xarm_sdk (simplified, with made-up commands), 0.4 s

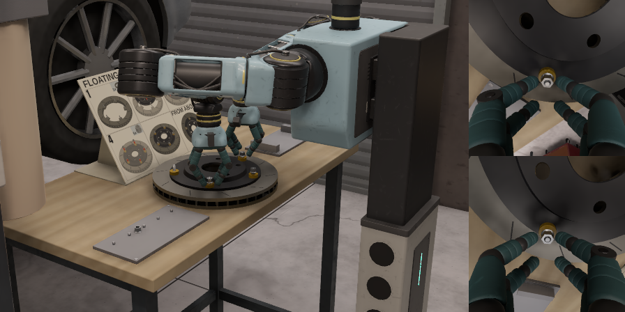R 390 -123 915, 4 -10 -99, 94 34 1, 20, tips 19 -18 131, 19 18 131, -19 18 131, -19 -18 131. L 339 110 915, -7 8 -99, -75 -67 0, 20, tips 18 18 131, 19 -18 131, -19 -18 131, -19 17 131. Base. Camera -565 1375 1546, 52 -78 -35, -84 -55 0
right.set_servo_cartesian([389.5, -123.3, 914.9, 179.6, 6.0, 110.1])
right.set_gripper_position(153)
right.move_thumb(18.6, -18.2, 130.7)
right.move_index(18.6, 18.1, 130.8)
right.move_middle(-18.6, 18.2, 130.7)
right.move_ring(-18.6, -18.2, 131.1)
left.set_servo_cartesian([339.3, 109.7, 915.3, 180.0, 6.1, -48.3])
left.set_gripper_position(153)
left.move_thumb(18.5, 18.3, 131.0)
left.move_index(18.6, -17.9, 130.6)
left.move_middle(-18.6, -17.8, 130.9)
left.move_ring(-18.6, 17.5, 130.7)
base.move(0.0, 0.0, 0.0)

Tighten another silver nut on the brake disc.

right.set_servo_cartesian([398.8, -117.1, 914.9, 179.9, 6.3, 143.3])
right.move_thumb(18.7, -18.2, 130.6)
right.move_index(18.6, 17.4, 130.7)
right.move_middle(-18.6, 18.1, 130.5)
right.move_ring(-18.6, -17.7, 130.4)
left.set_servo_cartesian([333.2, 101.4, 915.6, 180.0, 6.2, -15.0])
left.set_gripper_position(151)
left.move_thumb(18.1, 17.6, 130.9)
left.move_index(18.6, -18.0, 130.5)
left.move_middle(-18.6, -18.1, 131.0)
left.move_ring(-18.6, 17.1, 130.4)
base.move(-0.1, -0.1, 0.0)
